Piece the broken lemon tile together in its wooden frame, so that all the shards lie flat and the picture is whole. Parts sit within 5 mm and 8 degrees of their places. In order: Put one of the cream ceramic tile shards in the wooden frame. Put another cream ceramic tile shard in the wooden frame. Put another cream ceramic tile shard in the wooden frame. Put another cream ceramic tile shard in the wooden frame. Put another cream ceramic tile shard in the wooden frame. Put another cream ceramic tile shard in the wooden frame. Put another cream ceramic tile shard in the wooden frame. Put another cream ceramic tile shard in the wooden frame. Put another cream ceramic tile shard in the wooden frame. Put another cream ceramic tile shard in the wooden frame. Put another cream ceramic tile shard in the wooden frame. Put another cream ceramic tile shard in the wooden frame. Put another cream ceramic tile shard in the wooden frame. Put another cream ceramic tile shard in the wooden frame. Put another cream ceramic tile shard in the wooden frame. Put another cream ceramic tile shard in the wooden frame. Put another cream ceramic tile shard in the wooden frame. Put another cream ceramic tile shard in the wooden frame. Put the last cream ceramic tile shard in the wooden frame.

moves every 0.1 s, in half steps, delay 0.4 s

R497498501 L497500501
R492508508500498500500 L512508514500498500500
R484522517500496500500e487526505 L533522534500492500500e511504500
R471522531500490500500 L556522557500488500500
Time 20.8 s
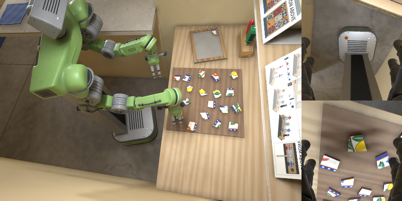C566 R489770339500600500487500599126t518426647i518574647m482574647r482426647e417732344 L461769422500600500513500401126t518574647i518426647m482426647r482574647e391734441

R456510547500486500500 L574510577500484500500
R446500555500482500500 L582498587501482498500
R440498555500482500500 L584496590501482498500
R447500543500484500500 L585496591502482496500
R461500529501488503500 L585498591502482496500
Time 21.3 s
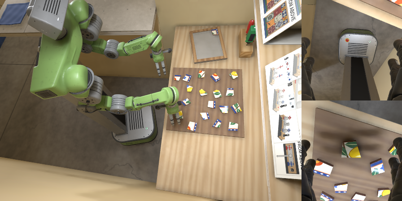C566 R485773343500600500482500598126t518426647i518574647m482574647r482426647e413735345 L470773431499600500519500402126t518574647i518426647m482426647r482574647e396734441

R478500517501494503500 L583498585502482496500
L580496582502484496500
L568496570502486496500
L551496554502490496500
L530496532502494496500
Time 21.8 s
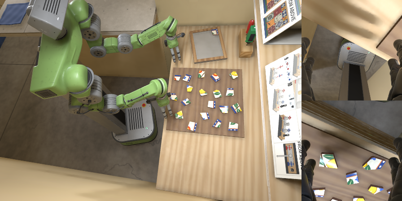C566 R472773355500600500469501595126t518426647i518574647m482574647r482426647e400736346 L495773458498600500537500407126t518574647i518426647m482426647r482574647e422730449

hold
hold
hold
hold
hold
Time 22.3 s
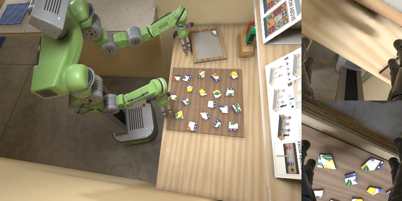C566 R472773355500600500469500595126t518426647i518574647m482574647r482426647e400736346 L507773470499600500544500410126t518574647i518426647m482426647r482574647e434727454

B500500499
B501500494
B503500486
L498498499 B505501476
B507501466
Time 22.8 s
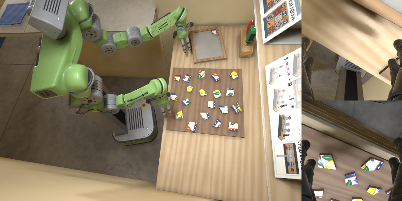C566 R472773355500600500469500595126t518426647i518574647m482574647r482426647e400736346 L507773470500600500544500410126t518574647i518426647m482426647r482574647e433727454

B509501456
R498500499 B511501448
B513501441
B514500435
B515500429
